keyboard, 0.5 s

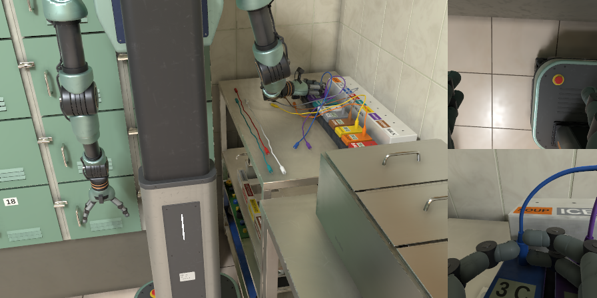R 372 691 1735, 90 10 42, 42 1 -91, 4, tips 0 -11 129, 12 8 131, -12 11 131. L -463 1034 1361, -6 99 14, 99 3 16, 126, tips 0 75 145, 12 -74 147, -12 -74 147. Base. Camera 1641, -1 49 87, 100 3 0

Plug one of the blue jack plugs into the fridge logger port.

R> r8 w1 x4
